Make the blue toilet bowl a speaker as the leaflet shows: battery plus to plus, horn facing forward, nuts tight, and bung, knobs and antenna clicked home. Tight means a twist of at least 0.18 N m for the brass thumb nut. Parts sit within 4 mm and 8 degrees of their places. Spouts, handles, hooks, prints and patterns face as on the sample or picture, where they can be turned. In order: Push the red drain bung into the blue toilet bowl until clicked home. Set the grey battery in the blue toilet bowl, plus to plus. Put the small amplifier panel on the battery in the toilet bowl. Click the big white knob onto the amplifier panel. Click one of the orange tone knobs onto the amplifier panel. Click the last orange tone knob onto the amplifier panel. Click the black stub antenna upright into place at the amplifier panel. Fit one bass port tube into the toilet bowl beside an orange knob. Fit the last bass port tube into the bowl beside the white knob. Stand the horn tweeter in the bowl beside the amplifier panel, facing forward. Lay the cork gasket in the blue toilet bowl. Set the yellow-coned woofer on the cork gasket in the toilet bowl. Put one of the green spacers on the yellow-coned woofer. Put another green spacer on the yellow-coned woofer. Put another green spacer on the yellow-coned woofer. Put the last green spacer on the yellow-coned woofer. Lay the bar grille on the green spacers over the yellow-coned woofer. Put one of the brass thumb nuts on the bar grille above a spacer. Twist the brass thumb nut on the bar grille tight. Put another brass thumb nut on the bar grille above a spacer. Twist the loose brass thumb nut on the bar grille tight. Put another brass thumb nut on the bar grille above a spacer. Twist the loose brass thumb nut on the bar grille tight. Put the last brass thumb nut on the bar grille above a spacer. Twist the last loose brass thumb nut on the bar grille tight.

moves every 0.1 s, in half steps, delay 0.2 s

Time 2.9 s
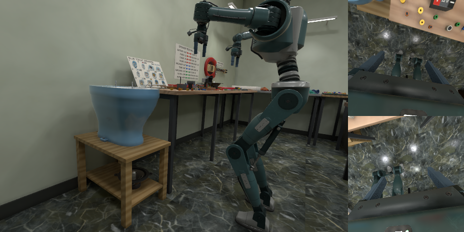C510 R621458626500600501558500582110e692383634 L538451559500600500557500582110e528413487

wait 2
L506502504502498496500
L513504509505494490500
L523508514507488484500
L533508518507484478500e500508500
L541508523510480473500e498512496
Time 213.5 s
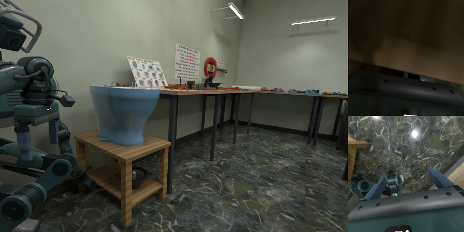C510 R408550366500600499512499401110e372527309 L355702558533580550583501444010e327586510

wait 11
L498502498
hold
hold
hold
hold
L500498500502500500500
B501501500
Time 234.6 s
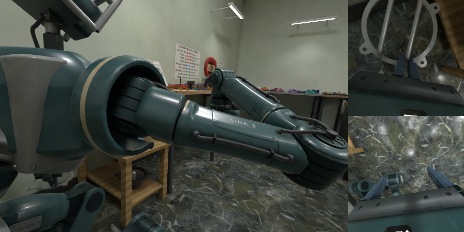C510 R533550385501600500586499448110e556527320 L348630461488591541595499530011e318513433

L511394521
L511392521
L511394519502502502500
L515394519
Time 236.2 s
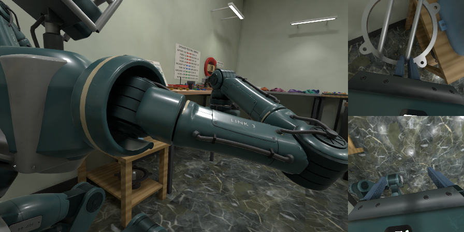C510 R533550384501600500586499448110e556527320 L357559472487590542595500530011e341449411

hold
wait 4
R500496500 L500492500
R500488500e500488500 L500486500e500486496
R500480500e500478498 L498478500e498478498
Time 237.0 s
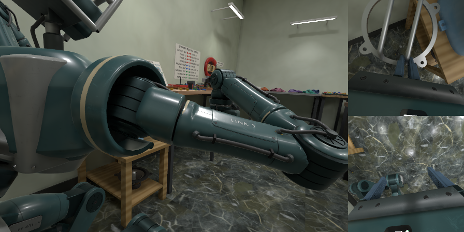C510 R533549385501600500586499448110e556527320 L357559472487590542595500530011e342449411

R500474500e500472498 L498472500e496472500
R500470500e500468500 L500466500e496468498
R500464500e500464500 L500458500e498462496
R500456500e500460502 L500452502e502456494
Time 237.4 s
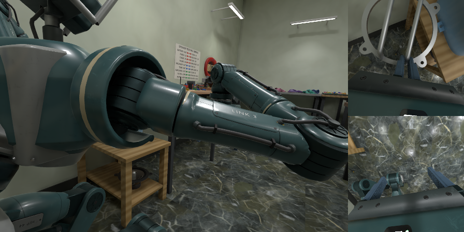C510 R533544385501600500586499448110e556521320 L357553472487590542595500530011e342443411

R500450500e500458504 L500446502e505452490
R500450500e500456504 L500446500e501454488
R500456500e500458500 L500454500e498458494
R500462500e500460498 L500460500e498460498
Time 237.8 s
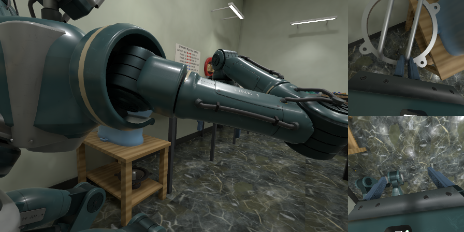C510 R533534385501600500586499448110e556512321 L357543472487590542595500530011e343434410

R500462500e500460498 L500460500e498460498
R500460498e500460500 L500456500e496460496
R500460498e500460498 L498458502e498460498
R500460500e500460500 L500456502e498460496
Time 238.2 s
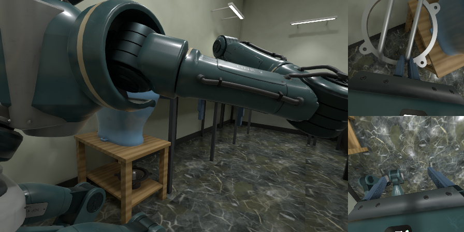C510 R533525385501600500586499448110e556503321 L357534472487590542595500530011e343425410

R500462500e500462500 L500458500e498460498
R500462500e500462500 L500458500e500460500
R500460500e500460500 L498456500e498460496
R500458500e500458500 L500456500e498460496
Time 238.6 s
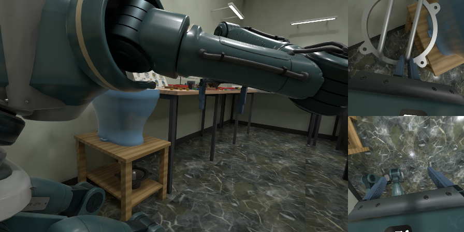C510 R533516384501600500586499448110e556495321 L357526472487590542595500530011e343416410

R500460500e500460500 L500458500e498460498
R502462500e500462500 L500460500e500460500
R500462500e500460500 L500458500e500460498
R500460500e500460500 L500456500e498460498
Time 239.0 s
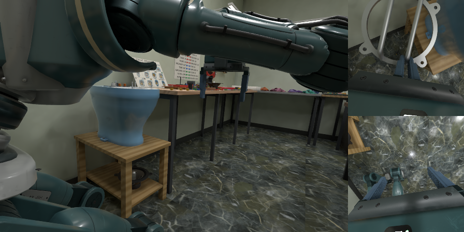C510 R533508385501600500586499448110e556486321 L357517472487590542595500530011e343408410

R500458500e500458500 L500454500e496458494
R500458500e500458500 L500454502e498458496
R500460498e500460498 L498458502e500458498
R500462498e500460498 L498458500e500460498
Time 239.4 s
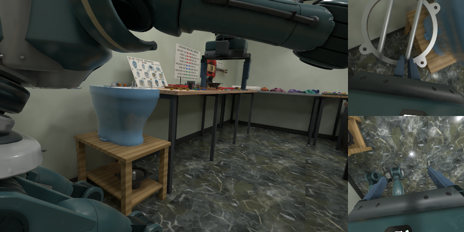C510 R533499385501600500586499448110e556477321 L357508472487590542595500530011e343399409

R500462500e500460500 L500458500e500458498
R500458500e500460502 L500456500e498460496
R500460500e500460500 L500458500e498460496
R500462500e500460500 L500458500e500460498
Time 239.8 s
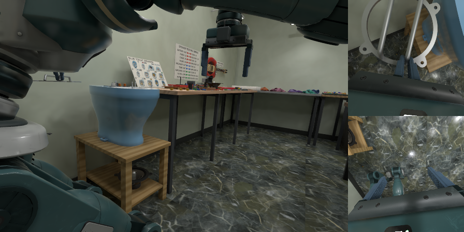C510 R533489385501600500586499448110e556469321 L357498472487590542595500530011e343390410

R502460500e500460500 L500458500e500460498
R500460500e500460500 L500456502e498460496
R500460500e500460500 L500456500e498460496
R500460500e500460500 L500458500e498460498
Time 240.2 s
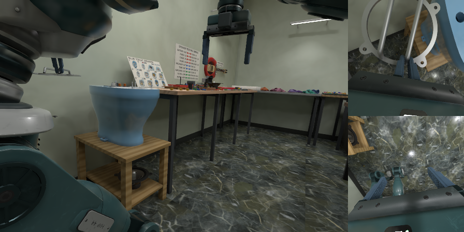C510 R533481385501600500586499448110e556460321 L357491472487590541595500530011e343382410

R500462500e500460500 L500460500e500460500
R500462500e500462500 L498458500e500460498
R500458500e500460500 L498454500e498458496
R500458498e500458500 L500454500e498458498
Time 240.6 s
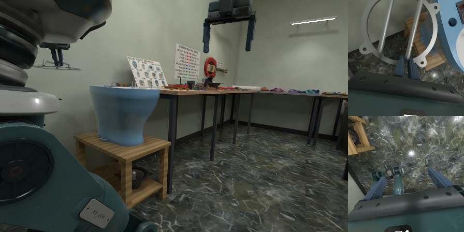C510 R533473385501600500586499448110e556451321 L357482472487590541595500530011e343373410

R500460498e500458498 L500456500e500458500
R500460500e500458498 L500458500e500458500
R500464500e500458498 L500462500e498460502
R500470500e498462496 L500468500e492466505
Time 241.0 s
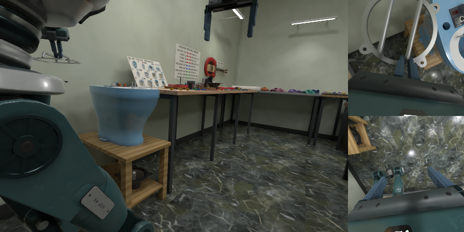C510 R533464384501600500586499448110e556442321 L356473472487590542595500530011e343364410

R500476500e498470496 L500474500e492474503
R500484500e500480498 L500480500e494482500
R502490500 L500488500e496492498
R502496500 Le498498498
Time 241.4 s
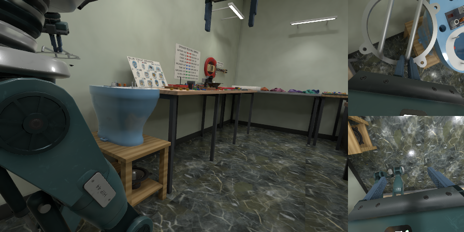C510 R533459385501600500586499448110e556435320 L357468472487590541595500530011e342358411

R500498500
hold
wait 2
B504498501
B512493504
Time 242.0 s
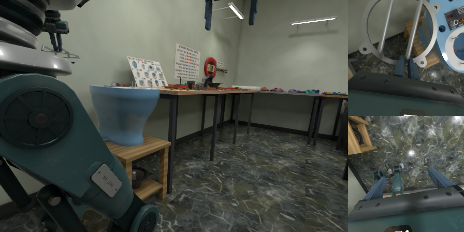C510 R533458385501600500586499448110e556435320 L357468472487590542595500530011e341358411

B521488507
B530482509
B538478512
B546474514
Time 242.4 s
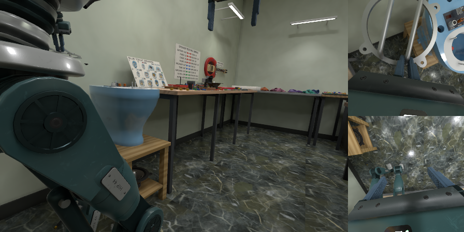C510 R539458390501600500586499450110e564435327 L361468475487590541595500531011e348358414

B551471516
B555469517
B557467518
B558466518
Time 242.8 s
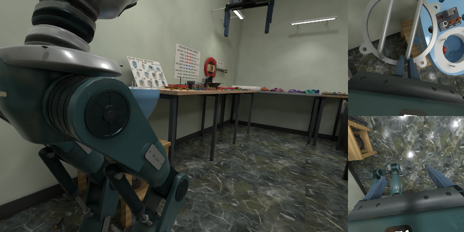C510 R558458406501600500588499453110e587435346 L376468483485590541593500536011e367358423

B558467518
B558468518
B554470517
B549472516
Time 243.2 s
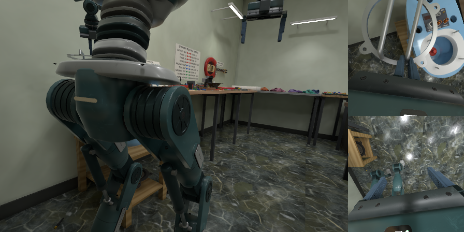C510 R580458427501600500591499458110e612435369 L394468495483590540591500541011e389358434

B543475514
B536479511
L498496500 B528484509
B519489506
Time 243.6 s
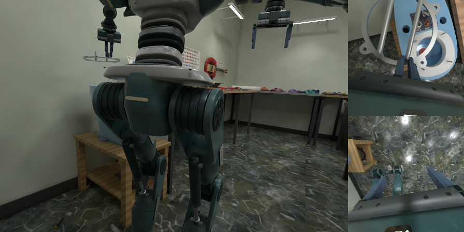C510 R598458448500600500593499463110e631435388 L410468506481590539589500545011e404358443

B510494503
B504497501
B505498502
B511495504
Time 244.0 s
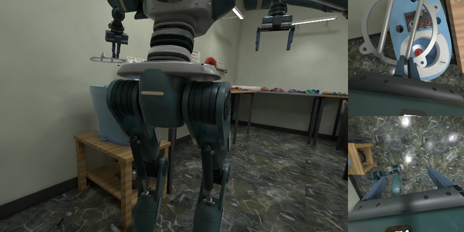C510 R603458453500600500593499464110e636435393 L413468509480590539589500546011e409358446

B519492506
B526489507
B531487509
B536484511
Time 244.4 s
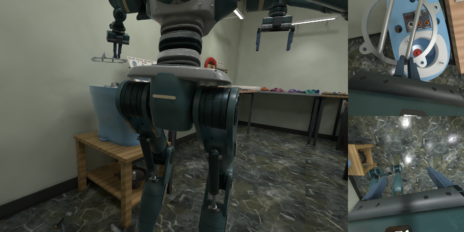C510 R606458458501600500594499465110e641435401 L416467511480590539588500547011e414358450

B541482513
B546480515
B551479516
B555477517
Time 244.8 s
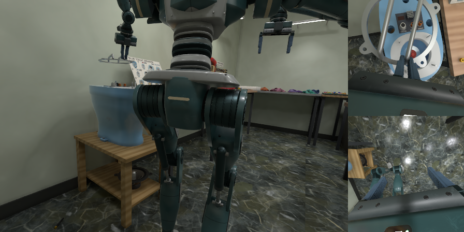C510 R616458474501600500595499468110e654435419 L425467521478590538586500550011e425358460

B558476518
B561475519
B563474520
B565473520
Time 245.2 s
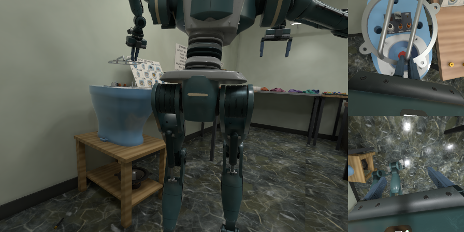C510 R630458500501600500596499473110e672435447 L436467536476590537584500555011e441358475

B567472521
B567472521
B568472521
B567472521
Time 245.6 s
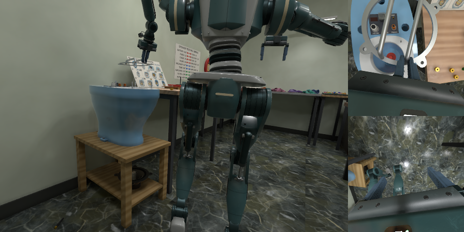C510 R645458530501600500598499479110e690435481 L449467554474590535580500560011e457358494

B566473520
B564473520
B562474519
B559475518
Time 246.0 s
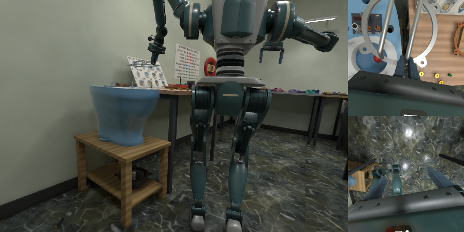C510 R659458565501600500599499486110e705435515 L462468576472590533576500565011e473358514

B556477517
B552478516
B547480515
B542482514
